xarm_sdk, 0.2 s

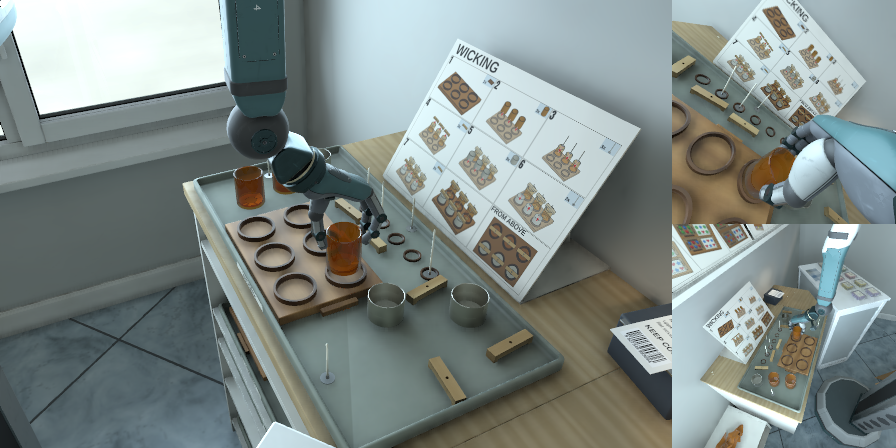R 532 100 98, 3 -1 -100, 98 19 3, 47, tips 16 12 124, 22 75 125, 4 75 125. Camera 426 -598 627, 11 81 -58, 99 -13 0
arm.set_servo_cartesian([531.8, 100.1, 97.7, 178.3, 0.7, 101.2])
arm.set_gripper_position(420)
arm.move_thumb(15.7, 12.4, 124.4)
arm.move_index(21.5, 74.8, 125.2)
arm.move_middle(4.0, 74.8, 125.3)

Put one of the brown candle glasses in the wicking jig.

arm.set_servo_cartesian([534.0, 100.4, 88.6, 178.5, 2.8, 103.7])
arm.set_gripper_position(290)
arm.move_thumb(16.4, 25.4, 123.2)
arm.move_index(21.2, 67.5, 124.2)
arm.move_middle(4.1, 70.3, 124.0)
